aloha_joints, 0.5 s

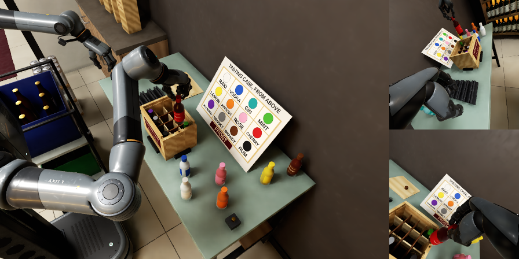R joints 68 61 -50 114 57 -85 63, 622 -136 320, 3 0 -100, 100 0 3, 10, tips 16 33 123, 24 57 124, 6 62 124, -14 42 57. L joints 19 104 -19 123 114 -47 -20, 501 303 224, 0 0 -100, -67 75 0, 34, tips 17 -21 123, 26 -72 124, 6 -72 124, -13 -40 66. Torso joints 658. Base. Camera 314 -705 911, 35 53 -77, 83 -56 -1
[0.339, 1.811, -0.338, 2.149, 1.981, -0.813, -0.353, 0.36, 0.017, -0.021, 0.123, 0.026, -0.072, 0.124, 0.006, -0.072, 0.124, -0.013, -0.040, 0.066, 1.180, 1.068, -0.875, 1.987, 0.997, -1.486, 1.100, 0.10, 0.016, 0.033, 0.123, 0.024, 0.057, 0.124, 0.006, 0.062, 0.124, -0.014, 0.042, 0.057, 0.658, 0.000, 0.000, 0.000]

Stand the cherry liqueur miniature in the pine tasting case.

[0.335, 1.816, -0.337, 2.149, 1.989, -0.808, -0.359, 0.36, 0.017, -0.022, 0.123, 0.026, -0.072, 0.124, 0.006, -0.072, 0.124, -0.013, -0.040, 0.066, 1.102, 0.989, -0.971, 2.013, 0.832, -1.457, 1.228, 0.00, 0.019, 0.052, 0.116, 0.023, 0.047, 0.120, 0.006, 0.052, 0.120, -0.014, 0.043, 0.057, 0.657, 0.000, 0.000, 0.000]
